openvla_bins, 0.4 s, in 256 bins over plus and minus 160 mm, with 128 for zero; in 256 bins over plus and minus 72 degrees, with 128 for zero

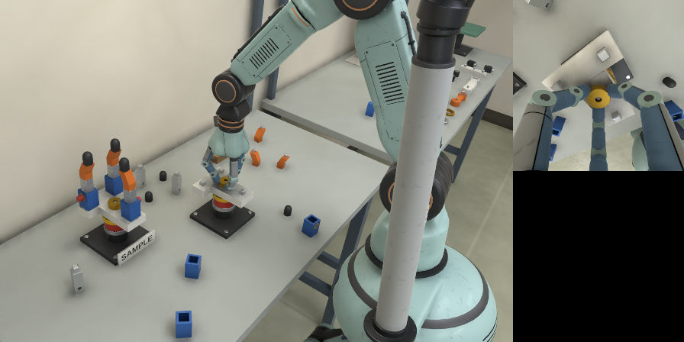R -74 22 1170, -11 81 57, 98 18 -7, 25, tips 0 -21 146, 18 10 146, -18 10 146. Base. Camera 1609, 11 -82 -57

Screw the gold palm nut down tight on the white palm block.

128 128 128 128 127 127 19 128 123 130 135 131 132 121 133 132 128 128 128
